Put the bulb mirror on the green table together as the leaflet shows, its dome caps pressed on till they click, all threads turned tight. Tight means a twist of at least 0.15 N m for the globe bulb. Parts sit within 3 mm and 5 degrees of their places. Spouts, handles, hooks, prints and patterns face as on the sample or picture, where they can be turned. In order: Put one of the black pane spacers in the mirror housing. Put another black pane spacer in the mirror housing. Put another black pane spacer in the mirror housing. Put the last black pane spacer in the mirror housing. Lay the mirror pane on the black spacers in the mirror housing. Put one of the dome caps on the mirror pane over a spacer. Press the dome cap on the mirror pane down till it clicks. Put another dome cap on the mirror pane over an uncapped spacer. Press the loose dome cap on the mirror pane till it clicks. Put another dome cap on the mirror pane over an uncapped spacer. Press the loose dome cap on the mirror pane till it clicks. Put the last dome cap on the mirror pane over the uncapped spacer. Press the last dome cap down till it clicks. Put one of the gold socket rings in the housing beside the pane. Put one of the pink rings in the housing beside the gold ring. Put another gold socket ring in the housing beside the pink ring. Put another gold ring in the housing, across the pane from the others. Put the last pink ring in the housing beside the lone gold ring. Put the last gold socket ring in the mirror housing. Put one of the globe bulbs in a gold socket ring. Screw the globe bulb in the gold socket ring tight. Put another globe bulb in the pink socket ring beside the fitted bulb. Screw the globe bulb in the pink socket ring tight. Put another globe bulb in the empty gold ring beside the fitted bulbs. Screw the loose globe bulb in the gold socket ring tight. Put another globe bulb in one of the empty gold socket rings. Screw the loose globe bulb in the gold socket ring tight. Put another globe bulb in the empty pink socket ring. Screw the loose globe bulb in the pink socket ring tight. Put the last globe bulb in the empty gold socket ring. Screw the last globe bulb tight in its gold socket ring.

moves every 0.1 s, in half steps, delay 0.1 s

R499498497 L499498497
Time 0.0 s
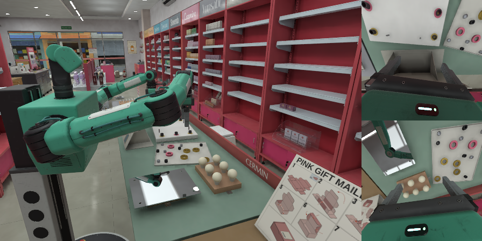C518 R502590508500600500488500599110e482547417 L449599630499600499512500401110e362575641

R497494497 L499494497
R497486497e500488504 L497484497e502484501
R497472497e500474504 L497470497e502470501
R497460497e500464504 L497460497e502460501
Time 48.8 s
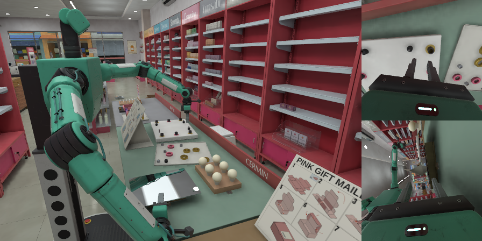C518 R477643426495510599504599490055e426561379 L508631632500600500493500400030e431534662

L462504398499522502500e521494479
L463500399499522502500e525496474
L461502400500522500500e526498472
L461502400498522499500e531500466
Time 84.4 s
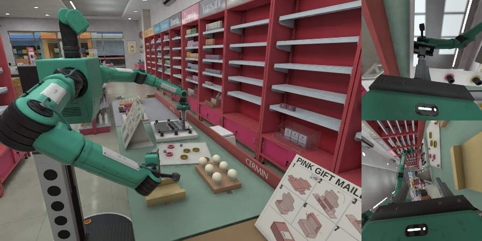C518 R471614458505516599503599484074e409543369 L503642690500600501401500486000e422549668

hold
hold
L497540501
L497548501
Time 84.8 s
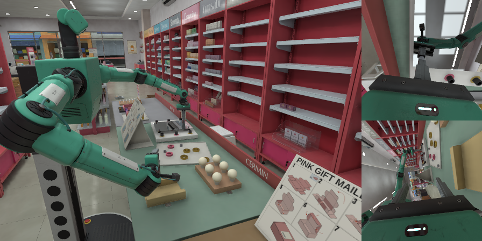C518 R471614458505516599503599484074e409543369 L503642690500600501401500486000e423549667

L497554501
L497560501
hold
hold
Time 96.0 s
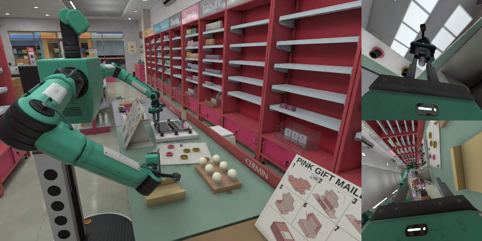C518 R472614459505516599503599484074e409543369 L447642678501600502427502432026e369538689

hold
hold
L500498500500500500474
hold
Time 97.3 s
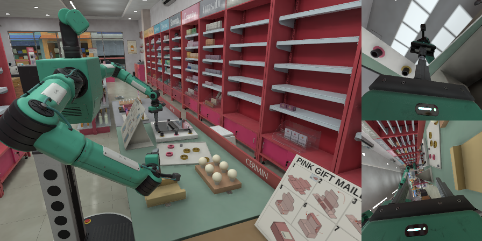C518 R472615458505516599503599484074e409543369 L447642677501600502427502432000e369538689

L497514501
L497522501
L497530501
L497536501
hold
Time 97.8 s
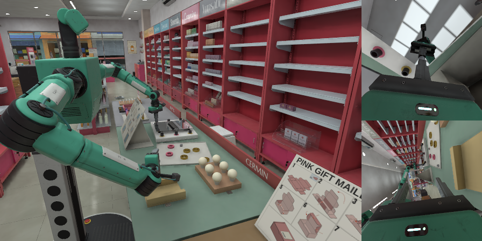C518 R471614458505516599503599484074e409543369 L447643677501600502427502431000e370538689

hold
hold
L497516501
L497496501
L499466497
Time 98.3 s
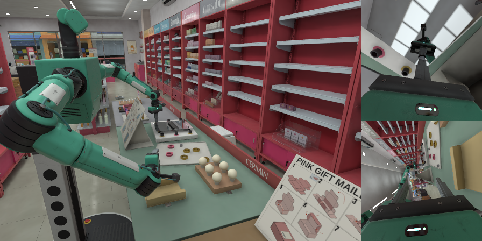C518 R472615458505516599503599484074e409543369 L447643677500600502427501432000e370538689

L502438486499500497510
L511442452499494497507
L525464419500488500500
L534486403500486500505e566492496
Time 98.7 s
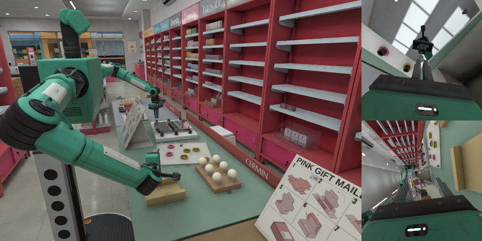C518 R471614458505516599503599484074e409543369 L450633671501600501429502429004e370537689

L536498400500486500508e575492491
L534500399500486500500e579496486
L531500400500486500503e581500483
L532498403498486499500e585500478
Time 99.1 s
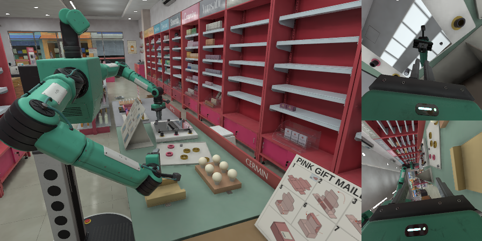C518 R472614459505516599503599484074e409543369 L458632649500600502437502422015e386536686

L533498401498486499504
L533500401498486499500
L533500401500486500504
L533500401500486500500e591504457
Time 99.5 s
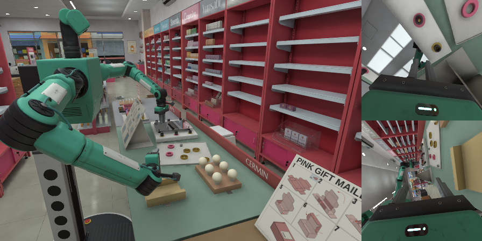C518 R472614458505516599503599484074e409543369 L466632627500600502446502416023e405537680

L532500403498486499504e586504452
L532500403498486499500e585506447
L532500403500486500504
L529500401500486500500
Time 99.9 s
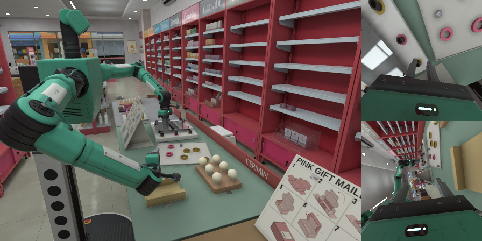C518 R472614458505516599503599484074e409543369 L474633605500600502455502411031e423538668

L521500399498486499500
L508498398498486499500e565512436
L497500399498486499500e563506432
L486500398498486499500e556512433
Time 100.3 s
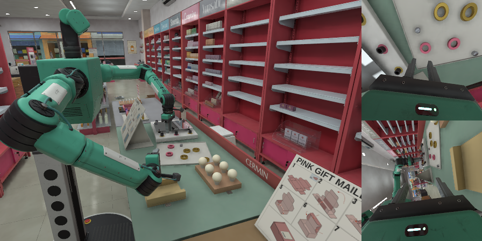C518 R472615458505516599503599484074e409543369 L478633583500600502465502406031e438540654

L474500400500486500500e548520434
L466500402500486500500e545520433
L464504403498486499500e542516434
L464510403498486499500
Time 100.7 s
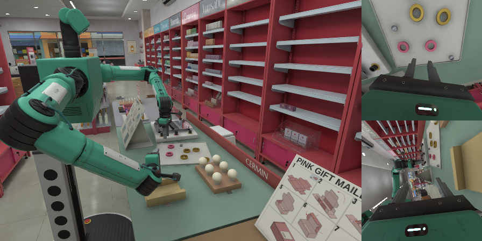C518 R472615458505516599503599484074e409543369 L472634558500600502477502403031e448544640

L465516406498484499500
L469528419497486501500
L474540437499490502500
L481552456500494500500
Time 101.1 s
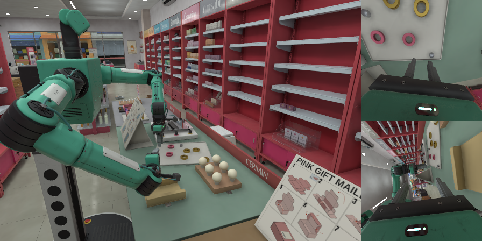C518 R472615458505516599503599484074e409543369 L466639541499600502486501401031e454552625

L486558469e506540459
L492554483e502532472
L496542494e499526484
L498522499e499514493
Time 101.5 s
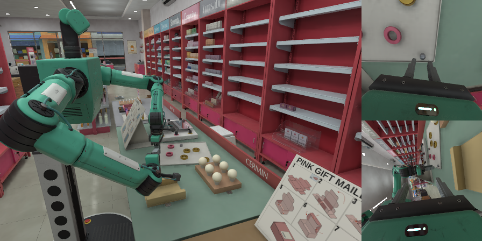C518 R472615458505516599503599484074e409543369 L464651535499600502488502401031e455559619

hold
hold
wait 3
L496498503
hold
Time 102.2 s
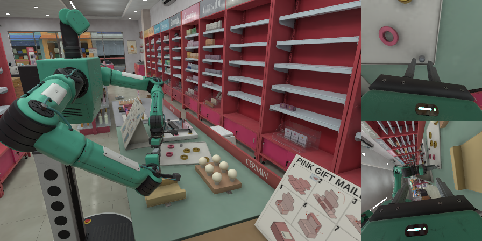C518 R472615458505516599503599484074e409543369 L464652535500600502488502401031e455560619

L498500504
hold
hold
L498510499
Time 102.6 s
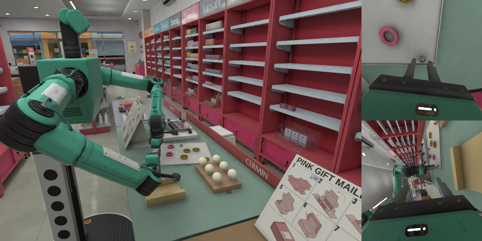C518 R472615458505516599503599484074e409543369 L464652535500600502488502401031e455560619

L499522497
L498526499
L499524502
L499514502
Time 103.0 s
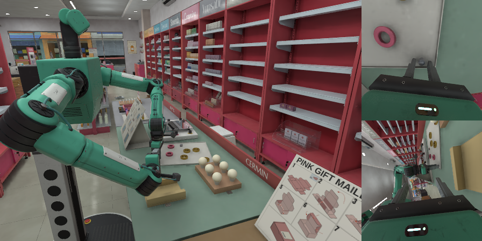C518 R472615458505516599503599484074e409543369 L464658535500600502488502401031e454563617

hold
hold
L497498501500500500469
hold
hold
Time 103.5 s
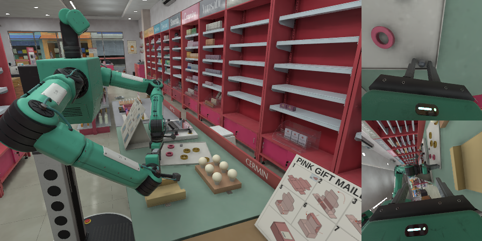C518 R472615458505516599503599484074e409543369 L465658535499600502488502401019e454564617

hold
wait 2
L499478502
L500456504
L503432512e506454520
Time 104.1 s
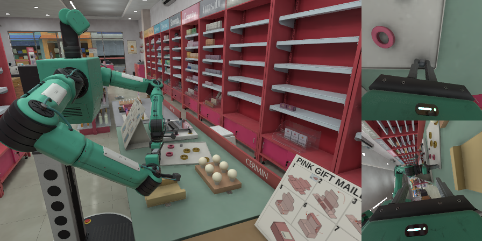C518 R472615458505516599503599484074e409543369 L465654535500600502488502401019e454561618

L506416525e503442530
L515414544e494440550
L523426564
L531448581
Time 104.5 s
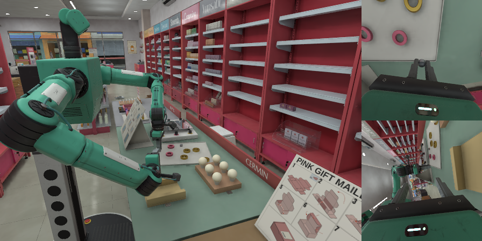C518 R472615458505516599503599484074e409543369 L468639542500600502488501401019e453549629

L536468592
L538484597
L540494598e465482561
L540498598e466482553
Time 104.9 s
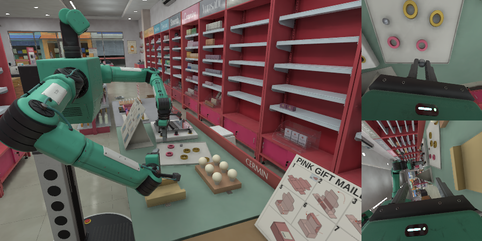C518 R472615458505516599503599484074e409543369 L476632562499600501488501401019e445544644

L540498598
L542498599
L540500598
L540500598
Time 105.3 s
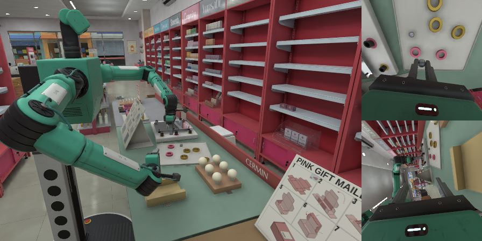C518 R472614458505516599503599484074e409543369 L486632586499600501488501401019e437542655

L540500598e473494529
L538498597e474490527
L540498598501500498500e476496524
L540498598e477502520
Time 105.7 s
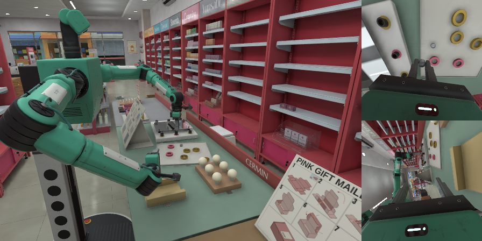C518 R472615458505516599503599484074e409543369 L494633605499600501488501401019e430541662

L540498598e482502516
L540500598e489506510
L541500596e493508506
L541502596e497510501
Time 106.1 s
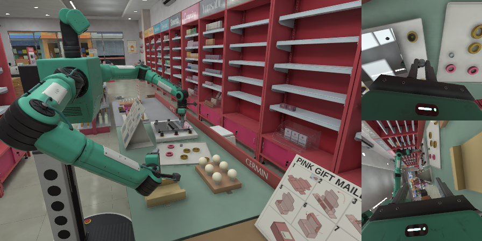C518 R472615458505516599503599484074e409543369 L503633626499600501488501401019e427542665

L536508592e504512495
L532518579
L525526560
L515534538
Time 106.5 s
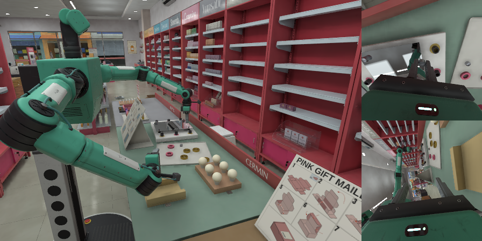C518 R472614458505516599503599484074e409543369 L511636645499600501488501401019e428545664

L507532519
L499520506
hold
L497498501
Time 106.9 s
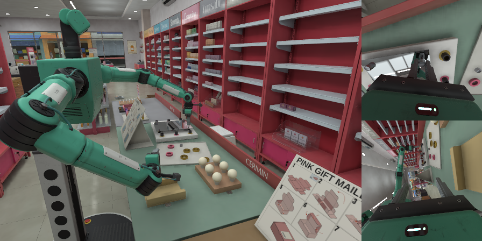C518 R472615458505516599503599484074e409543369 L513641648500600502488502401019e429548663

hold
L497500501
L499506502
L499510502
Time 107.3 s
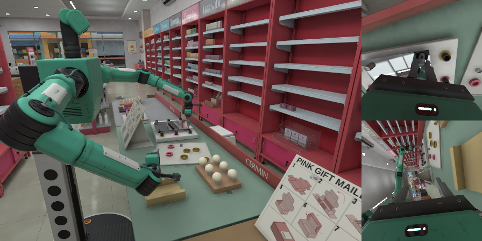C518 R472614458505516599503599484074e409543369 L513642649500600502488502401019e429549663

L499516502
L497520501
hold
L497502501
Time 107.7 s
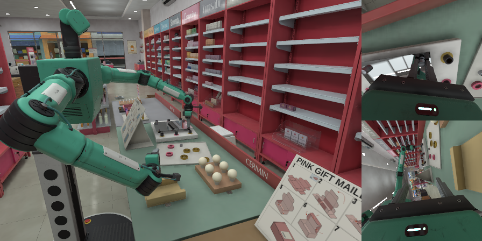C518 R472615458505516599503599484074e409543369 L513645649500600502488502401019e429551662

hold
hold
L497492501500500500510
L497484501500500500507
L500480500
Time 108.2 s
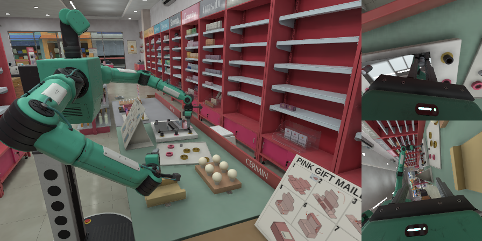C518 R472615458505516599503599484074e409543369 L513645649500600502488502401029e429550662

L498480499
L497486501
hold
hold
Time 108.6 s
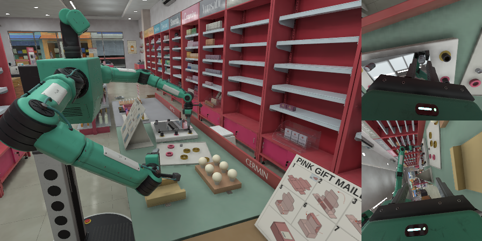C518 R472614458505516599503599484074e409543369 L513641649500600502488502401026e429549663

L497500501500500500474
hold
hold
hold
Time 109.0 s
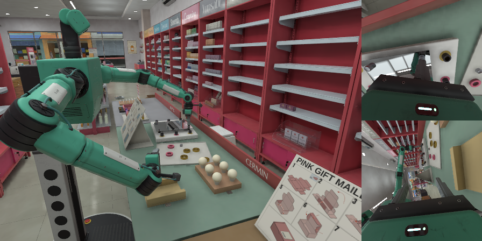C518 R472614458505516599503599484074e409543369 L513642649500600502488502401000e429549663

hold
L497504501e508496493
L497508501e511502492
hold
L498502499
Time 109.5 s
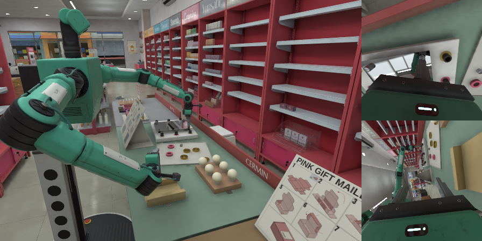C518 R472615458505516599503599484074e409543369 L513642649500600502488502401000e429549662

hold
hold
L497510501
L497518501
L497526501
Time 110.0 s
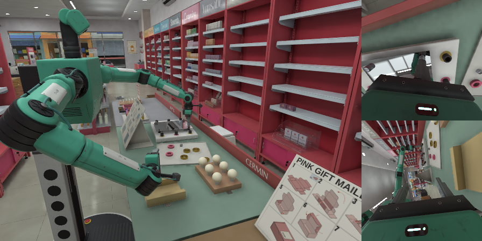C518 R472614458505516599503599484074e409543369 L513643649500600502488502401000e429549662

L498530499
hold
L498532499
hold
hold
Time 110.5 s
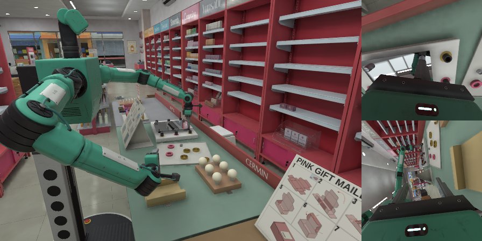C518 R471614458505516599503599484074e409543369 L513643649500600502488502401000e430550661

L497512501
L498492499
L498462495
L494436484501502498510e492464512
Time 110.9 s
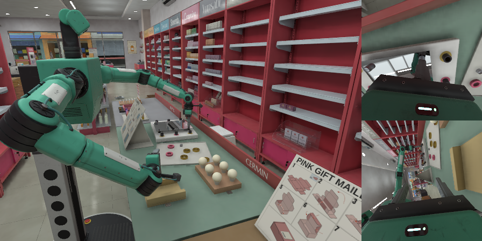C518 R473615459505516599503599483074e409543369 L513640648499600502488502401000e429548663

L483444461501512498507e497464507
L478470434500522500507
L477490416500530500500
L478500406500534500506
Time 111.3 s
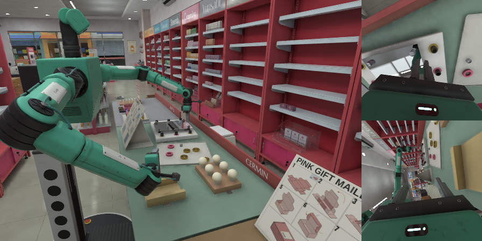C518 R472614458505516599503599484074e409542369 L510632635500600502473502404011e428543664

L476502400500536500500e519498483
L472502399498534499506e526496477
L472500401498534499500
L473506403499534502507
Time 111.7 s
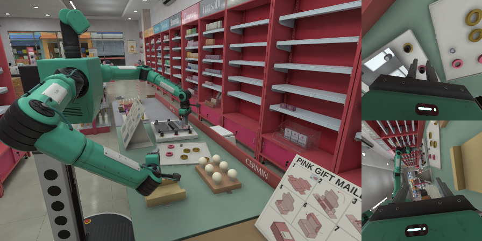C518 R472614458505516599503599484074e409543369 L505633613501600502449502414023e432542660

L475516411499536502500
L479522422500534500500
L482528434500526500500e526514468
L484538448500518500500e523518469
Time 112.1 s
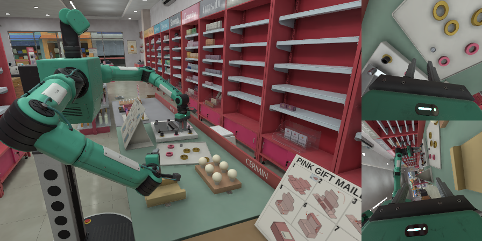C518 R472615458505516599503599484074e409543369 L500639594501600502429502430030e438545653

L487550461500510500500e522530468
L489558471500504500503e519534469
L494554484
L496542494
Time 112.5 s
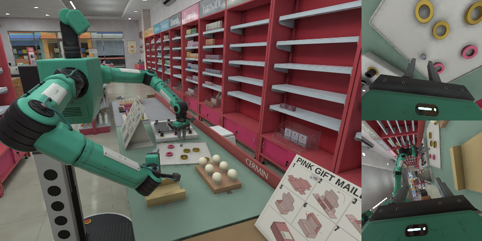C518 R472615458505516599503599484074e409543369 L499650589500600502427502432033e442551647

L498522499
hold
hold
hold
L495510502
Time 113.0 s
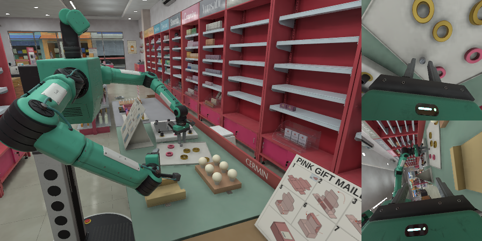C518 R472614458505516599503599484074e409543369 L499653588501600502427502432033e442553647

L490520502
L493524501
L496522500
L497514501
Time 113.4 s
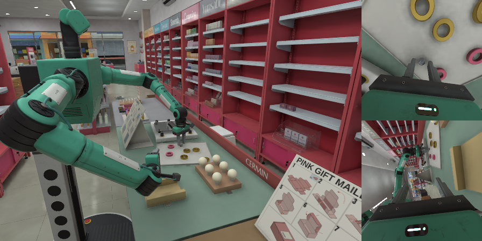C518 R472614458505516599503599484074e409543369 L498657588500600502427502432033e442556646

hold
hold
L497498501500500500467
hold
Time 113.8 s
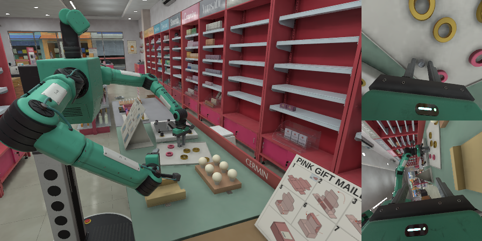C518 R472615458505516599503599484074e409543369 L498658588501600502427502432032e442556646

hold
hold
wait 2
L496480503
L496458505
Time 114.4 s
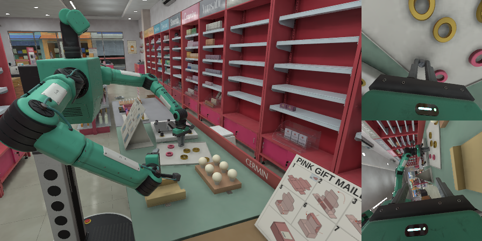C518 R472615458505516599503599484074e409543369 L498658588500600502427502432019e442556646

L490432511e492460523
L482416520e485450533
L468416536e472448545
L457426550e455452558
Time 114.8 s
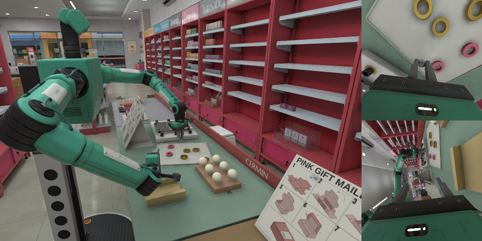C518 R472615458505516599503599484074e409543369 L495643591501600502427502432019e438545654

L445446565e441468565
L436466576e431474567
L431484580
L432494579
